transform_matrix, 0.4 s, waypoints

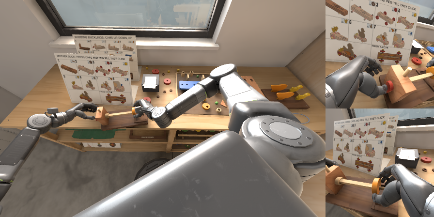R 426 -48 76, 33 59 -73, 92 -38 11, 42, tips 15 19 124, 21 77 126, 4 74 125, -12 70 121, -27 72 109. L 523 153 63, -23 -70 -67, -95 31 0, 40, tips 15 -19 124, 21 -75 125, 4 -75 125, -12 -75 122, -27 -77 110. Base. Head -27 55. Camera 65 -32 603, 49 -26 -83, -46 -89 1
right matrix: 0.215 0.919 0.329 0.426 0.710 -0.379 0.594 -0.048 0.670 0.106 -0.734 0.076; gripper: 0.042; thumb: 0.015 0.019 0.124; index: 0.021 0.077 0.126; middle: 0.004 0.074 0.125; ring: -0.012 0.070 0.121; little: -0.027 0.072 0.109
left matrix: -0.210 -0.950 -0.229 0.523 -0.638 0.311 -0.704 0.153 0.740 -0.002 -0.672 0.063; gripper: 0.040; thumb: 0.015 -0.019 0.124; index: 0.021 -0.075 0.125; middle: 0.004 -0.075 0.125; ring: -0.012 -0.075 0.122; little: -0.027 -0.077 0.110
base: 0.000 0.000 0.000
head: -0.475 0.968

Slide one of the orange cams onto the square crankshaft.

right matrix: 0.221 0.920 0.322 0.440 0.708 -0.379 0.596 -0.003 0.671 0.096 -0.735 0.076; gripper: 0.027; thumb: 0.017 0.025 0.124; index: 0.021 0.072 0.125
left matrix: -0.204 -0.953 -0.224 0.523 -0.640 0.303 -0.706 0.153 0.741 -0.001 -0.671 0.064; thumb: 0.016 -0.019 0.124; index: 0.022 -0.074 0.125; ring: -0.012 -0.076 0.122
head: -0.476 0.967
